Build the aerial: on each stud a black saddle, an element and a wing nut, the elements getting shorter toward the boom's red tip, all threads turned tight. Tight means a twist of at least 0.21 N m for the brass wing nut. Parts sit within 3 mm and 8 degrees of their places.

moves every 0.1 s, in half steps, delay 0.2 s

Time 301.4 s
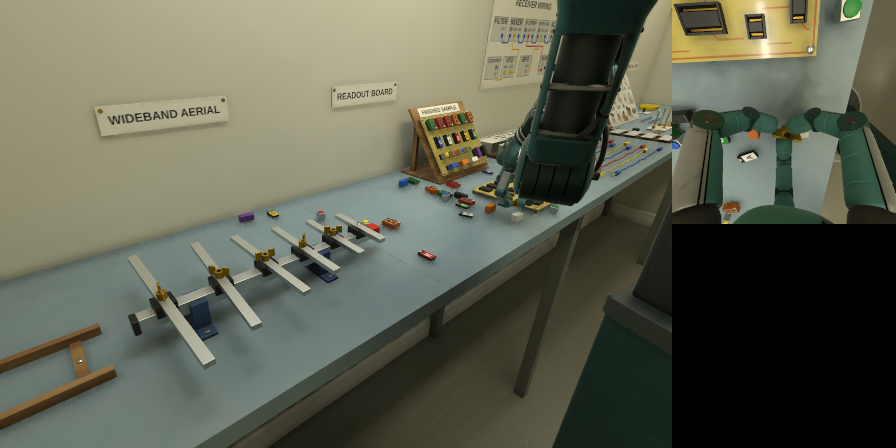C526 R601584450501600500513500401013t500484636i511506636m486508636e575539374

hold
R485498493500492500500
R467494485500484500500
R446490473500474500500
R430486465500466500500t500502499m507498496
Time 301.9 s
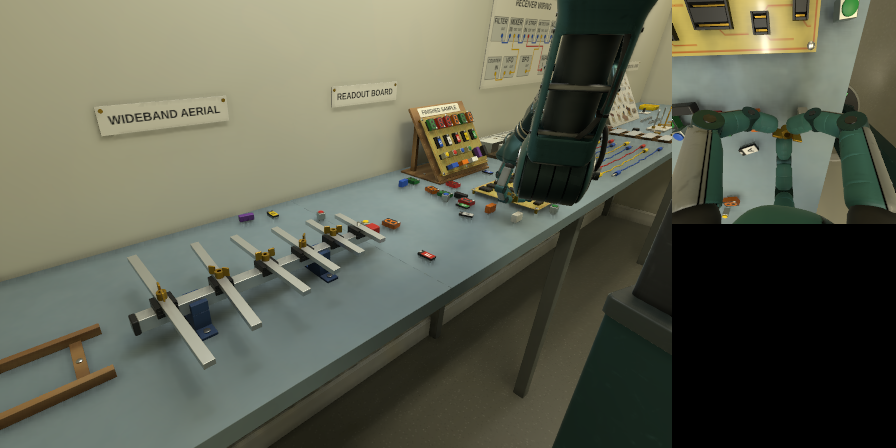C526 R600582449500600500515500401013t500484636i511506636m486508636e575539374

R414486458499456502500
R403484453499452502500i495498496m507497496
R400482449499450502500t500503498i494497495m508497495
R398482448499450502500t500504498i493497495m509497495
R399482451499450502500i493497495m509497495
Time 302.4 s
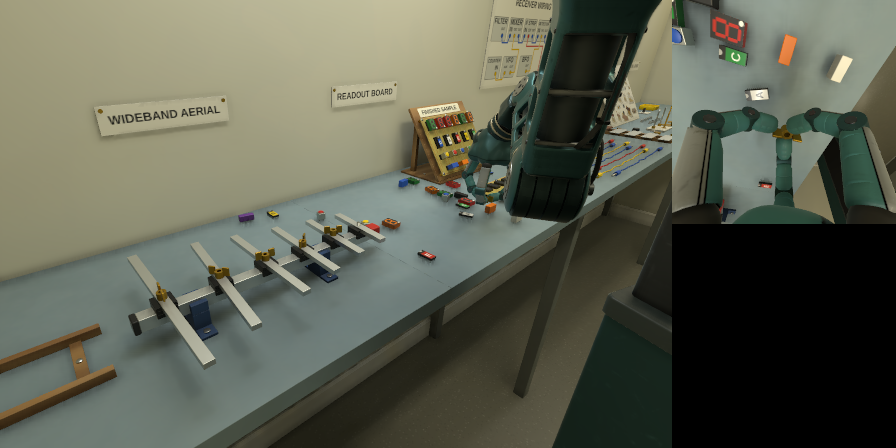C526 R579578439500600500550500414013t500484636i511506636m486508636e569541365

R399482451499450502500i493497495m509497495
R399482451499450502500t500503499i493497495m509497495
R399482451497450501500i493497495m509497495
R399482451497450501500i493497495m509497495
R399482451499450502500i493497495m509497494
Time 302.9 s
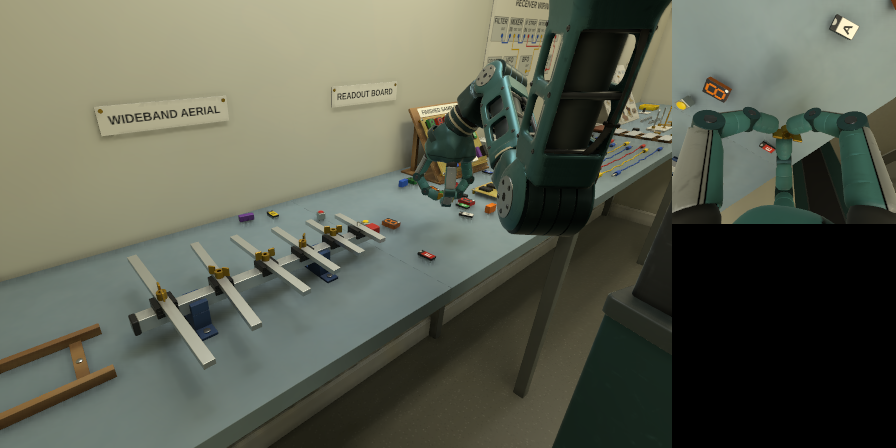C526 R552573426500600501583500444013t500484636i511506636m486508636e564543357

R399484451502450501500i493497495m509497494
R397484450503450497500i493497495m509497494
R397488450504450495500i493497495m509497494
R398496453503452495500i493497495m510497495
R417510461502460496500i493497495m510497495
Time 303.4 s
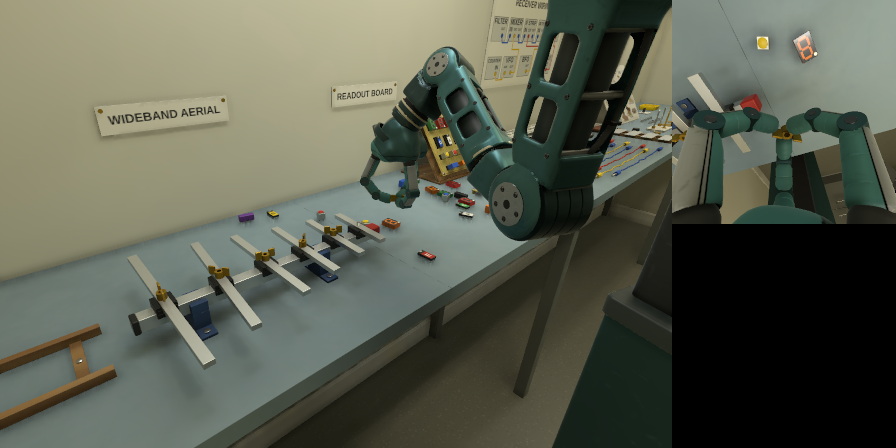C526 R526569413503600503599498487013t500484636i511506636m486508636e562543355

R438522471501470498500i493497495m510497495
R464528483500482500500i493497495m510497494
R485524493i493497495m510497495
R496516498t500501500i494498497m508498496
Ri494498496m508498496
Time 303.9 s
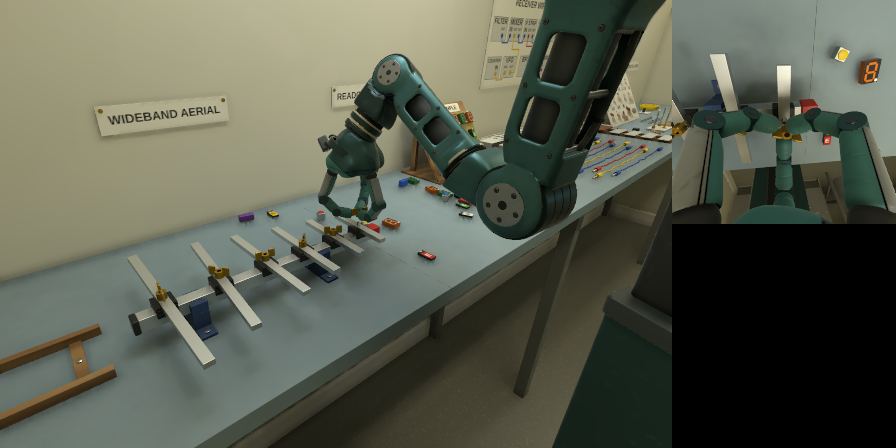C526 R510573405505600505599494515013t500484636i511506636m486508636e559542357

R499500502i494498496m508498495
Rt500501499i494498496m508498496
Ri494498496m508498496
Ri494499496m508498496
Ri494499496m508498496
R502500501502500501500i494499496m508498496
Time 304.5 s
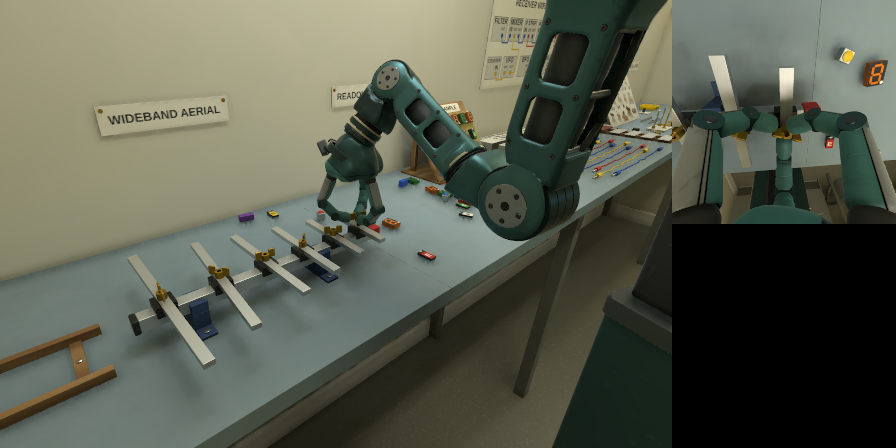C526 R510574405504600505599495515013t500484636i510506636m486508637e560542356

R502504501i494499496m508498496
R500510500i494499496m508498496
R501510498i494499496m508498496
R501506498i494499496m508498496
R500504500499518502500i494499496m508498495
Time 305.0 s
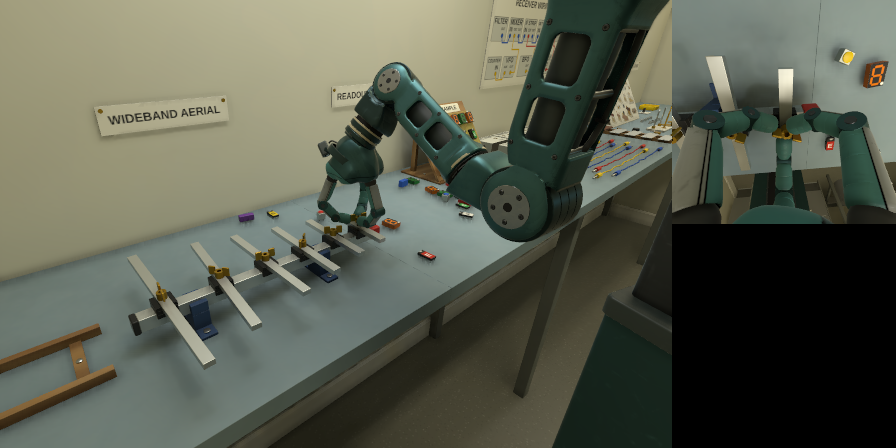C526 R510575405504600506599495514013t500484636i510506636m486508637e560543356

R501502503499548502500i494499496m508498495
R501502503500572500500i495499497m508498495
R501502503501582498500t500502499i495499497m509498495
R499500502502564501500t500503498i495497496m507496496
R497500501502534501500t500503498i494497496m508496496
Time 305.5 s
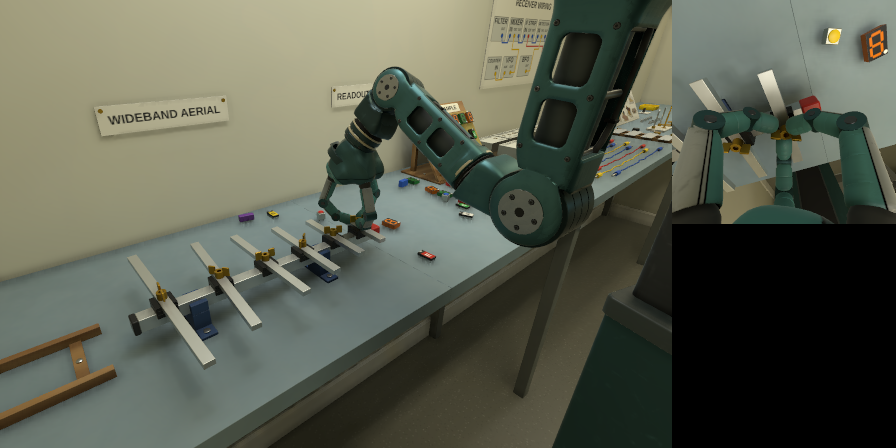C526 R510576406506600504597495478012t500485636i510506636m486508636e562543353

hold
hold
hold
Rt500499500i496498496m506496496
Rt500494502i502501499m500500499
Rt500488502i510506500m494504500
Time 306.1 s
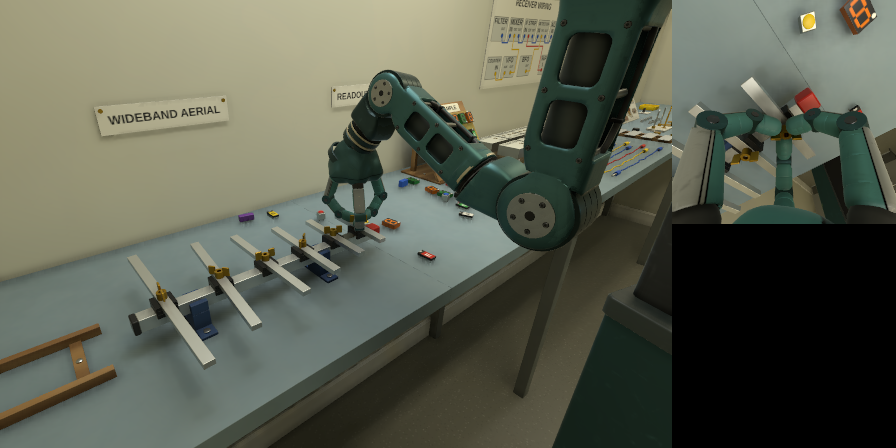C526 R511576406506600503590496456010t500488634i510506636m486508636e563543351

Rt500488502i512507501m491505500
Ri511506501m492505501
Ri505503501
Rm499501500
hold
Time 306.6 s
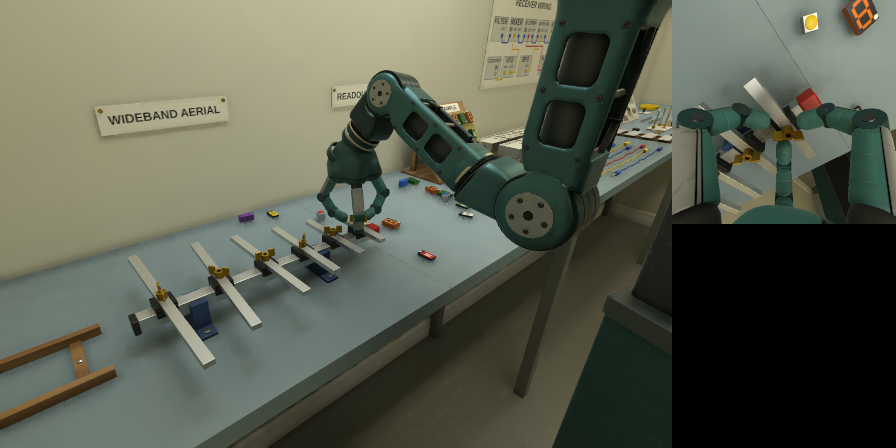C526 R510576406506600503590496457034t500474636i522513636m478513636e563543351

R491496505498500504500
R475490511495500511500
R477488502494500513500
R499492482
R520498465
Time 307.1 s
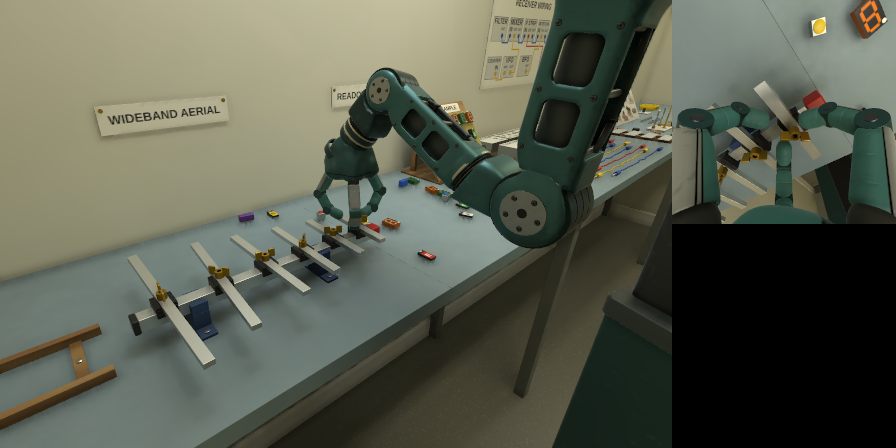C526 R507574407502600501590499457036t500474636i523513636m477513636e562543353

R527500460
R528500478
R525500507
R521500536
R518502546
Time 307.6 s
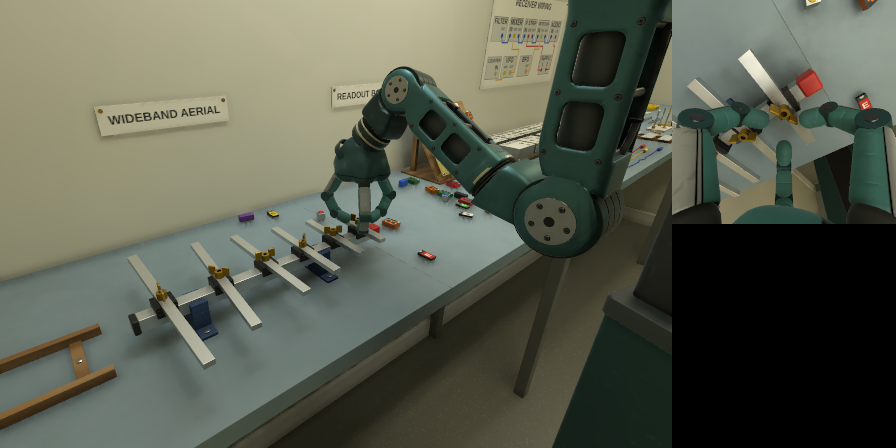C526 R512574400500600500590500457036t500474636i523513637m477513636e567543347

R507500538
R481500518
R460500501
R452500495
R464498488
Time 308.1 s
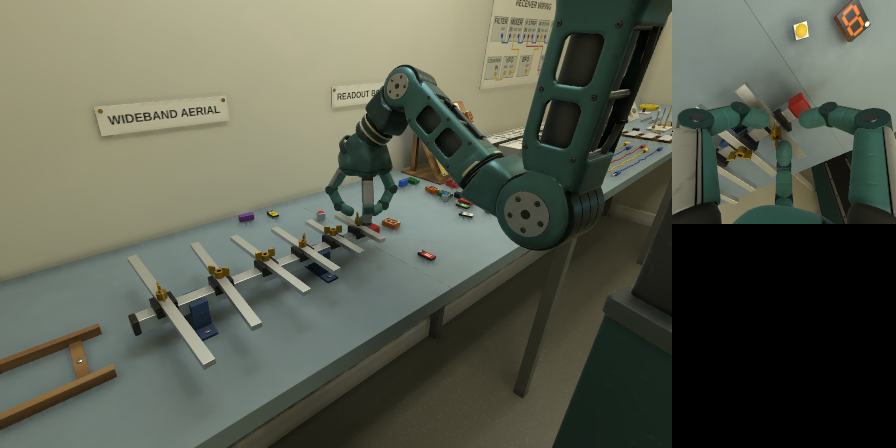C526 R512574408500600500590500457036t500474636i523513637m477513636e564543351

R491500476m501500500
R519502465
R530500459
R531500475
R528500506
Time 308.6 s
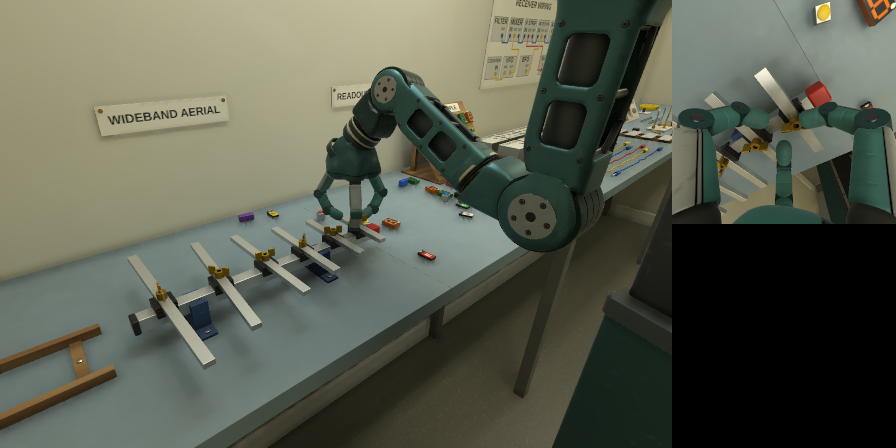C526 R509574403500600500590500457036t500474636i523513637m477513636e564543350

R522500534
R518500546
R504500539
R480500519
R462500502
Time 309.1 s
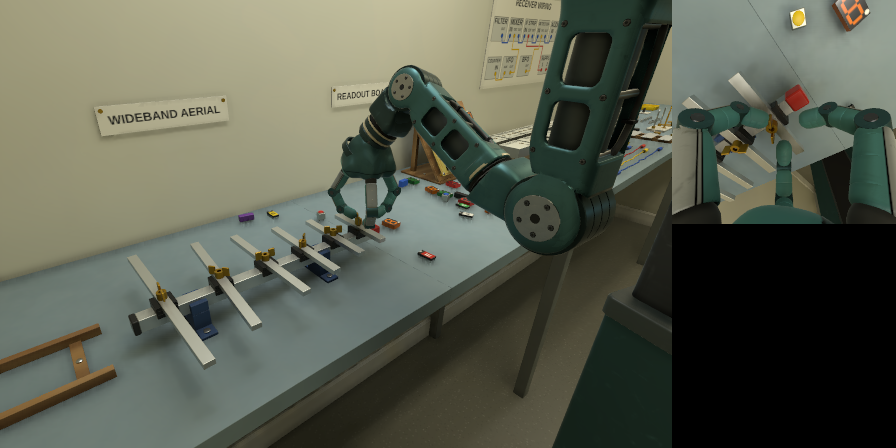C526 R514574405500600500590500457036t500473636i523513637m477513636e565543349

R452500493
R462500487
R491500476
R519500465
R530500459
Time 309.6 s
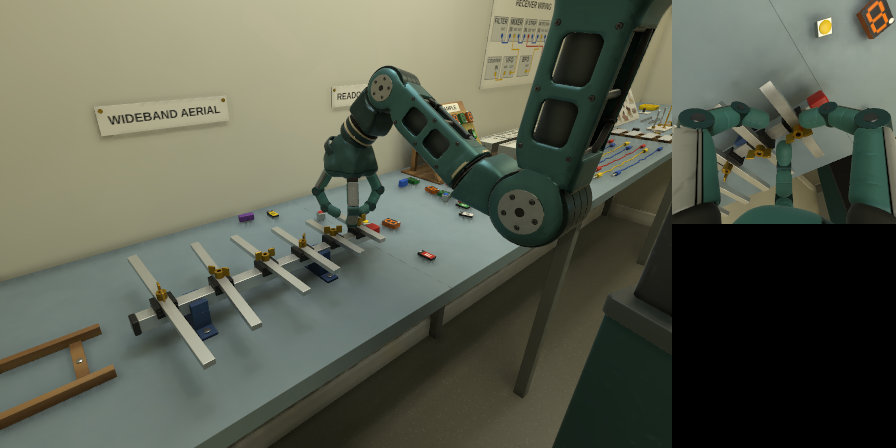C526 R506574406500600500590500457036t500474636i523513637m477513637e562543353

R531500475
R528500506
R520500533
R518502546
R506502540
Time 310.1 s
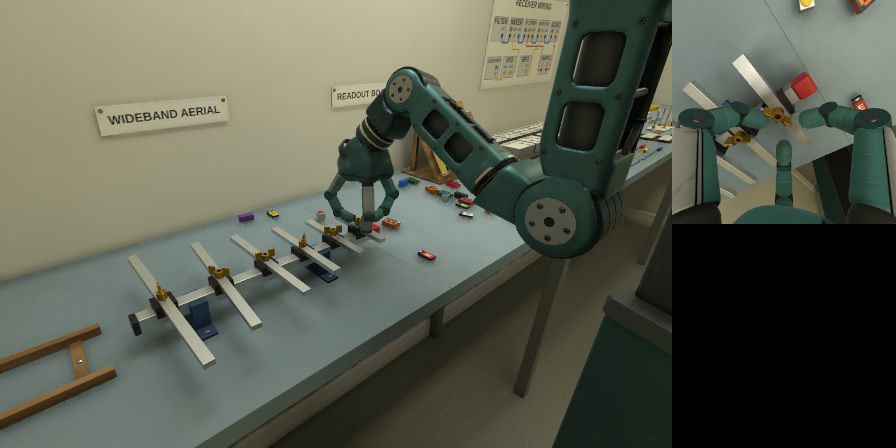C526 R513574402499600500590501457036t500473636i523513637m477513636e567543347

R482500520
R460498501
R452498493
R464498488
R491500476
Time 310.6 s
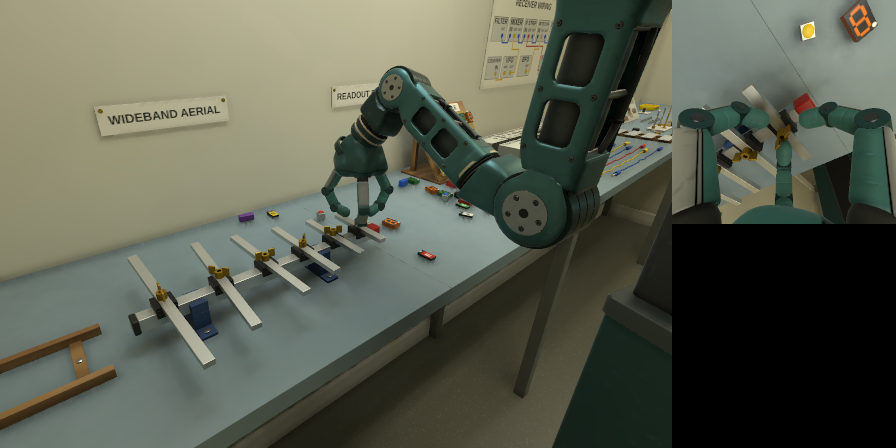C526 R510574408500600500590500457036t500474636i523513637m477513637e563543352

R519502465
R530502459
R531500475
R526500505
R520500533
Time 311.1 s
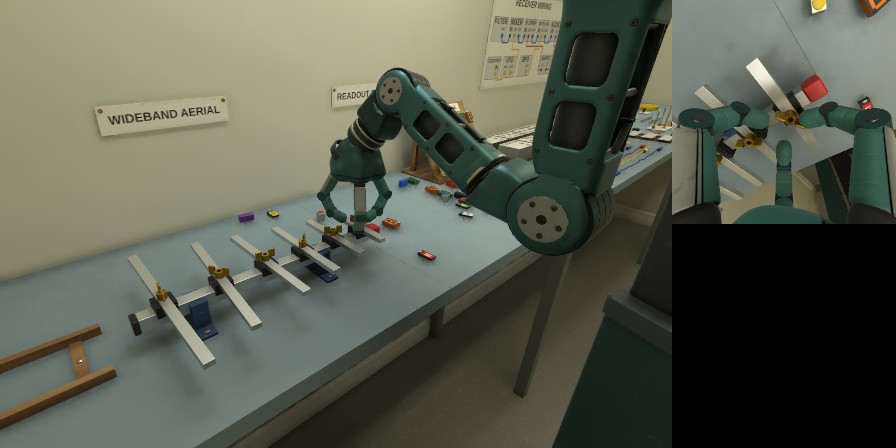C526 R511574401500600500590500457037t500474636i524514637m477513636e566543348

R518502546
R506500540
R482500520
R460500501
R452500493
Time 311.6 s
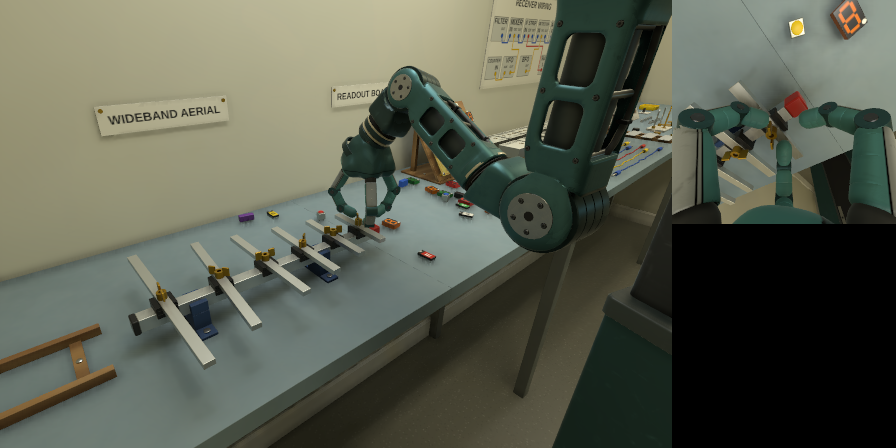C526 R514574408500600500590500457036t500473636i523513637m477513636e564543350

R463498485
R492500474
R518502466
R531500461
R531500475
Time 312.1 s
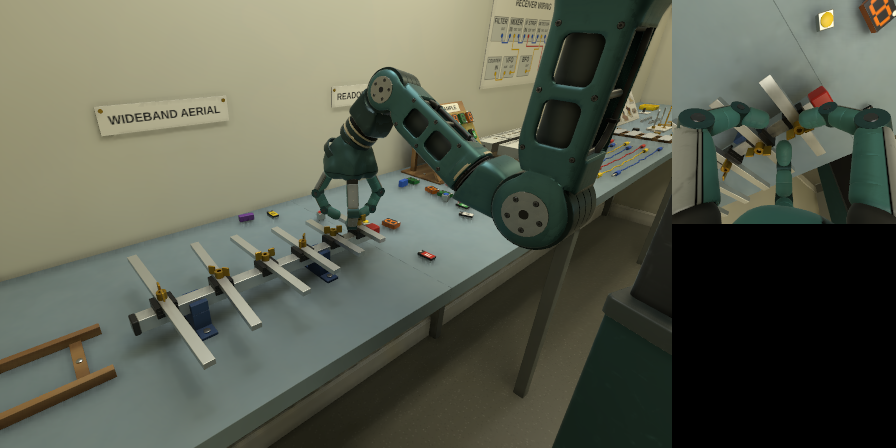C526 R507575404500600500590500457036t500474636i523513637m477513637e563543352

R526500505
R520500533
R518500546
R516500541
hold
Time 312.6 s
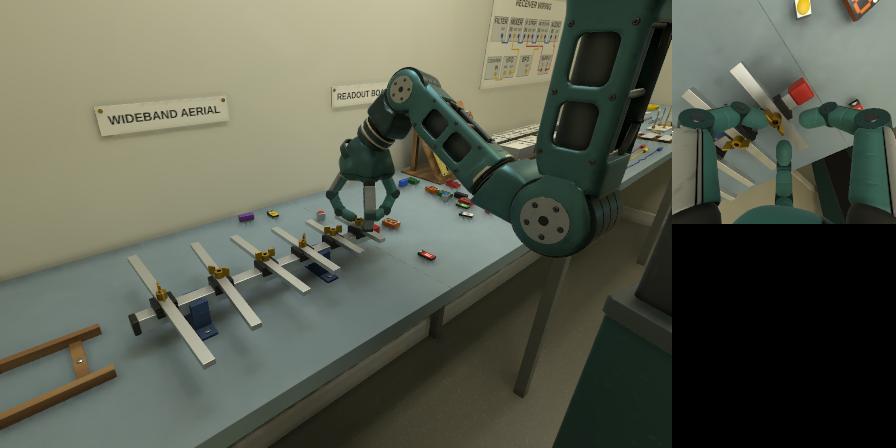C526 R514574404500600500590500457036t500473636i523513637m477513636e566543348

R505500504
hold
hold
hold
R480500500
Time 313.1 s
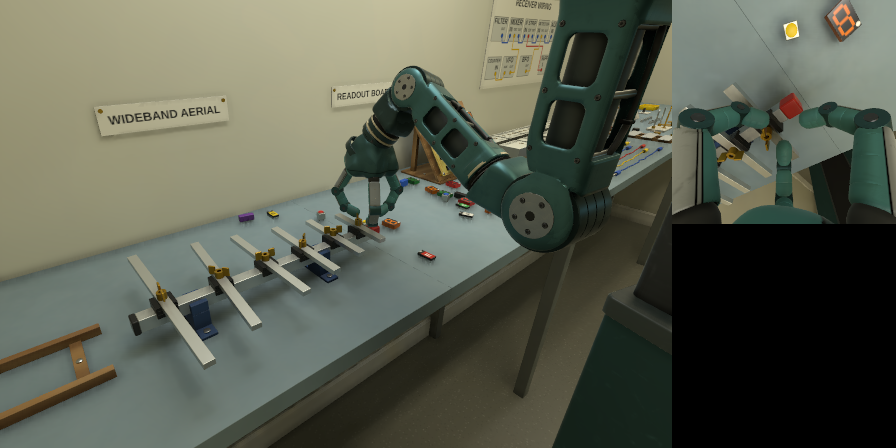C526 R516574408500600500590500457036t500474636i523513637m477513636e564543350

R461500498
R452500495
R455500492
R478500481
R507500470
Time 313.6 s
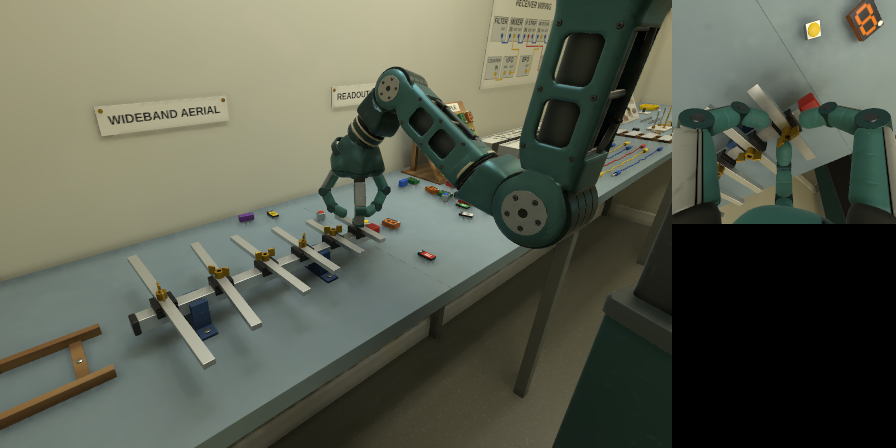C526 R509575407500600500590500457037t500474636i523513637m477514637e562543352

R527500462
R531500466
R529500489
R523500522
R520500542
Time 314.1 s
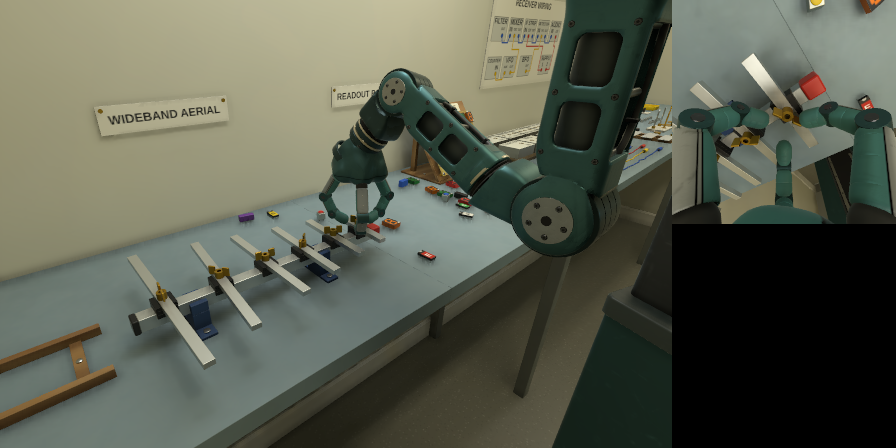C526 R511575400500600500590500457036t500474636i523514637m477513636e566543347

R515502544
R495500531
R472500509
R455500497
R453500492
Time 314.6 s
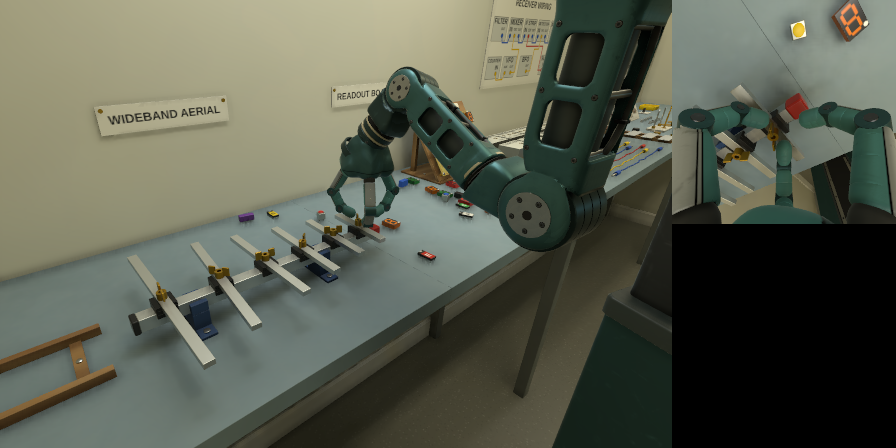C526 R513575408500600500590500457036t500474636i523513637m477513636e564543350

R476500480
R505500469
R527500462
R531498466
R529500489
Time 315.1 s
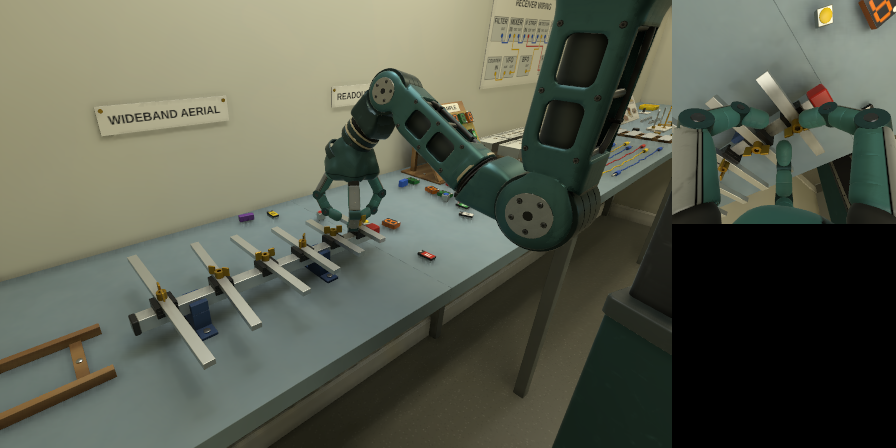C526 R508575404500600500590500457036t500474636i523513637m477513636e563543351

R523500522
R518502542
R515502544
R495500529
R472500509
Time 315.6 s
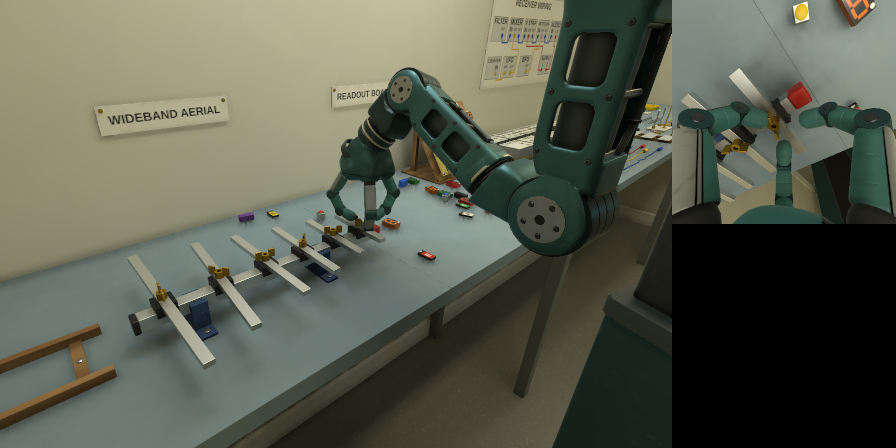C526 R514575405500600500590500457036t500473636i523513637m477513636e566543348

R455500497
R453498492
R475498482
R505500469
R527502462
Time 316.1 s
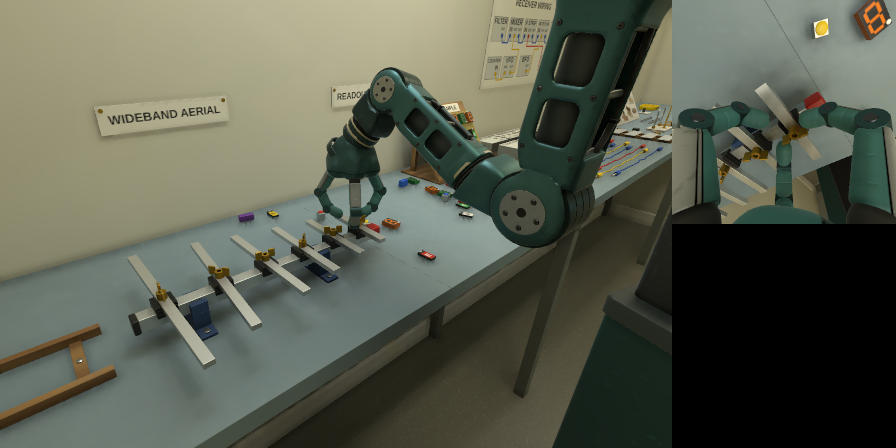C526 R508575407500600500590500457037t500474636i523513637m476514637e562543353

R532500464
R529500489
R523500522
R518502542
R515502544
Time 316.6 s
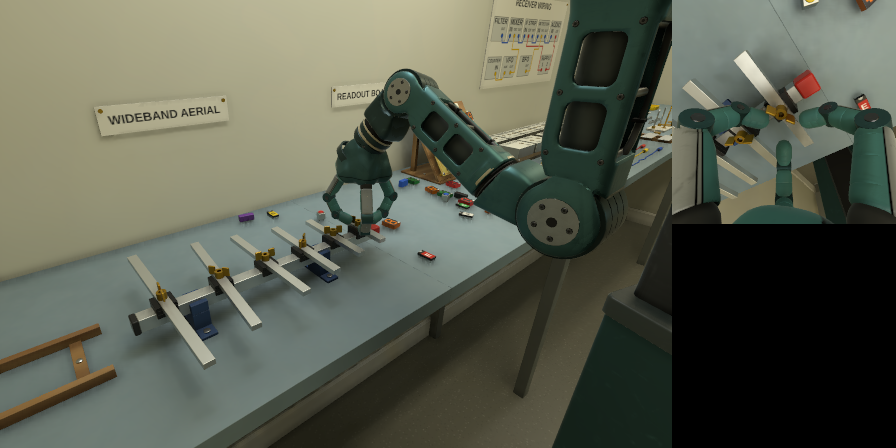C526 R513575401500600500590500457036t500474636i523513637m477513636e567543347

R495500531
R472500509
R455500497
R453498492
R475498482
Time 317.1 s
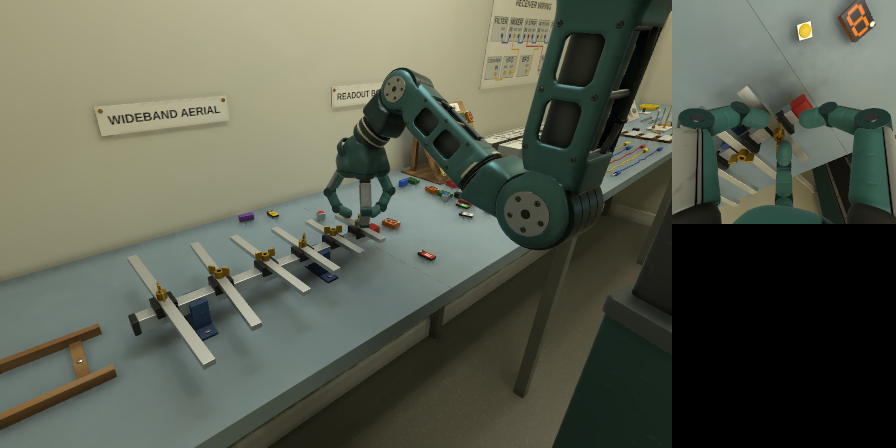C526 R511575408500600500590500457036t500474636i523513637m477513637e563543351

R505500469
R527502462
R532500464
R530500483
R522500506
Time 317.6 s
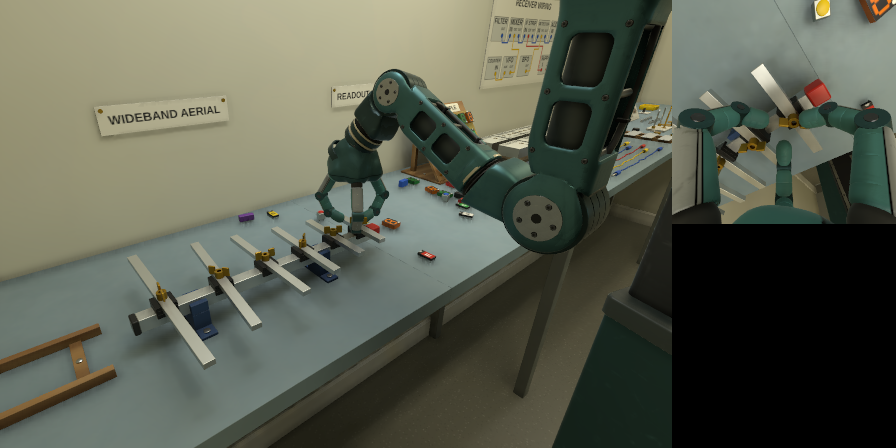C526 R509575402500600501590500457037t500474636i524514637m477513636e565543349

R508500515
hold
hold
hold
R504500506t500499501
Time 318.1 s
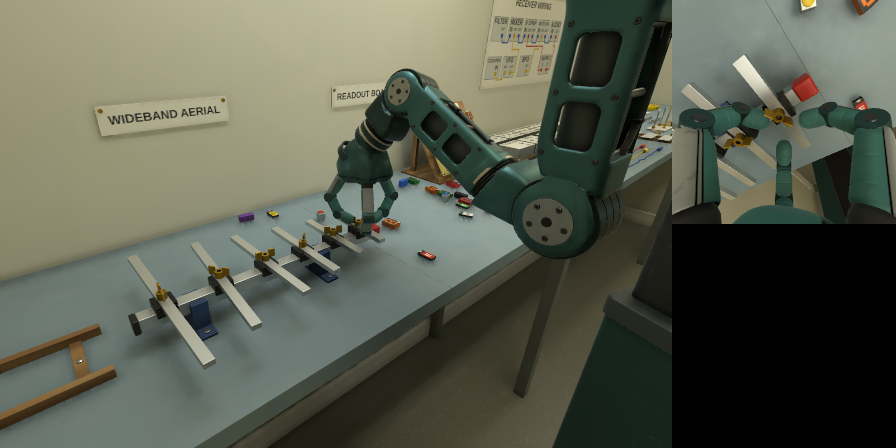C526 R513575402500600500590500457036t500474636i523513637m477513636e567543347

hold
hold
R502502510
R503502512
hold
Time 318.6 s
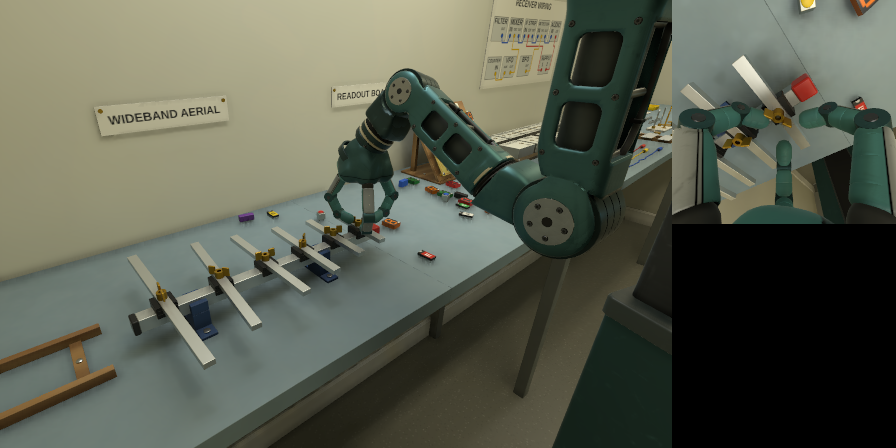C526 R513575402500600500590500457036t500474636i523513637m477513636e567543347

R503500508
hold
Rt500499501
hold
R503500499
R503496493
R503486495t500499500
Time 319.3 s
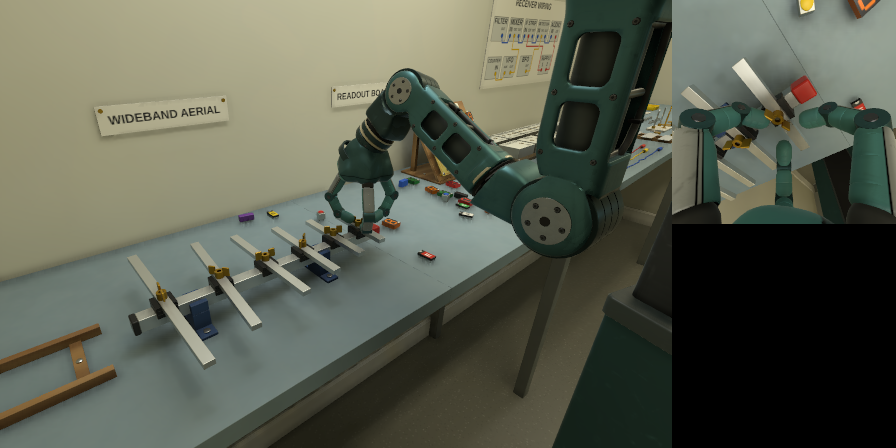C526 R513575402500600500590500457036t500474636i523513637m477513636e566543347

R502470496t500497500i502501500m498501500
R498454499t500491502i507504503m493504503
R498442499t500490507i512507510m488507510
R500432500t500486514i511506513m489506513
R500430500i511506512m490506512
